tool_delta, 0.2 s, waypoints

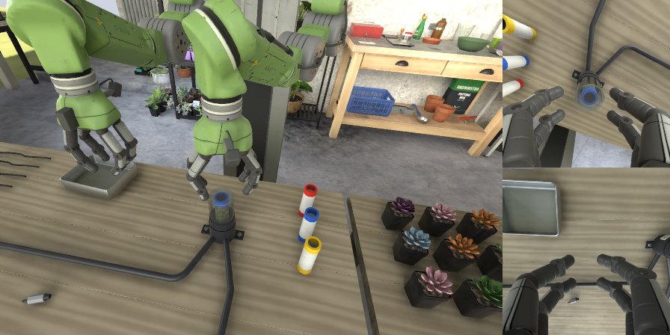R -271 311 381, 0 100 0, 99 0 -17, 30, tips 18 -23 147, 18 23 146, -18 23 146, -18 -23 146. L -35 317 334, 0 100 0, -97 0 -24, 62, tips 18 39 147, 18 -39 147, -18 -39 147, -18 39 147. Base. Camera 477, 3 63 78, 100 -5 0

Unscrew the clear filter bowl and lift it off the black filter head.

R500500500500500500501t500500500i500500500m500500500r500500500 L499503506500500515495t500495499i500507499m500506499r500494499 B500500500
